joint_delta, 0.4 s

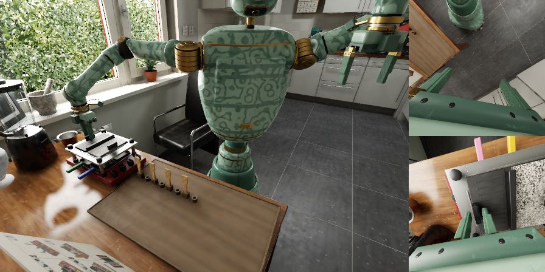R joints 84 125 -114 82 122 -67 6, 49 -717 137, 0 0 -100, 58 81 0, 25. L joints 141 49 -111 110 160 -115 95, 404 232 454, 0 0 -100, 0 100 0, 110. Torso joints 354. Base. Camera 925 -272 595, -87 9 -49, 11 99 0

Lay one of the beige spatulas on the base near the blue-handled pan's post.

R451537581596492462492500 L500500500500500500500500 B500500500
